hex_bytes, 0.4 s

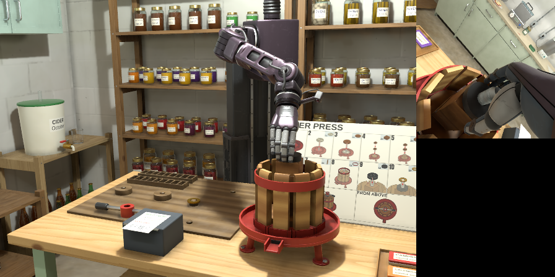R 193 279 1070, -2 100 0, -23 0 -97, 70, tips 13 -1 104, 18 82 106, 3 80 105, -11 79 102, -24 79 90. Base. Camera 526, 0 22 98, 100 2 0

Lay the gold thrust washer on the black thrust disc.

7F97FD6AA80080080027E8008138048007EC80180080080080080080080380E7FB800800800
